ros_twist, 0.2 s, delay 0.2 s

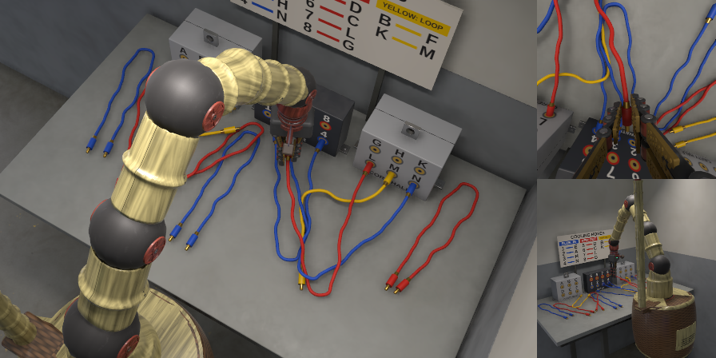R 620 -48 162, 5 3 -100, -43 90 0, 15. Base. Camera -112 -385 1450, 44 23 -87, 50 -86 2

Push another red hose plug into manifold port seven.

twist: {linear: {x: 0.117, y: 0.030, z: -0.087}, angular: {x: -0.01, y: 0.13, z: -0.41}}
gripper: {position: 0.000}
cmd_vel: {linear: {x: 0.000, y: 0.000}, angular: {z: 0.00}}
